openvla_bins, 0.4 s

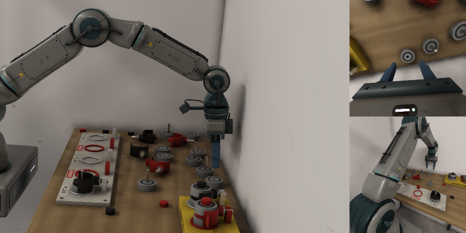R 114 118 1471, 2 97 24, 9 -24 97, 64. Camera 543, 8 -97 -24

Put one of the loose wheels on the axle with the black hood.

126 156 136 128 128 128 147
